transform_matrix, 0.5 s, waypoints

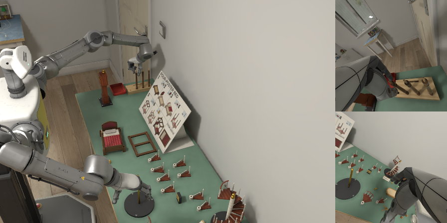R 438 -475 311, 0 0 -100, 100 0 0, 104, tips 9 -10 133, 25 112 135, 7 113 135, -11 113 131. L 655 603 154, 0 0 -100, 58 -82 0, 12, tips 15 -30 134, 16 -70 135, 7 -47 80, -11 -43 71. Base. Camera 346 -1270 1376, 21 75 -63, 97 -25 3
right matrix: 0.000 1.000 -0.002 0.438 1.000 0.000 0.001 -0.475 0.001 -0.002 -1.000 0.311; gripper: 0.104; thumb: 0.009 -0.010 0.133; index: 0.025 0.112 0.135; middle: 0.007 0.113 0.135; ring: -0.011 0.113 0.131
left matrix: 0.815 0.579 -0.002 0.655 0.579 -0.815 0.003 0.603 0.000 -0.004 -1.000 0.154; gripper: 0.012; thumb: 0.015 -0.030 0.134; index: 0.016 -0.070 0.135; middle: 0.007 -0.047 0.080; ring: -0.011 -0.043 0.071
base: 0.000 0.000 0.000

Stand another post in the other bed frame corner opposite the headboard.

right matrix: 0.000 1.000 -0.002 0.439 1.000 0.000 0.002 -0.475 0.002 -0.002 -1.000 0.311
left matrix: 0.815 0.579 -0.001 0.656 0.579 -0.815 0.003 0.603 0.001 -0.004 -1.000 0.154; gripper: 0.000; thumb: 0.017 -0.040 0.134; index: 0.017 -0.063 0.135; ring: -0.011 -0.043 0.072
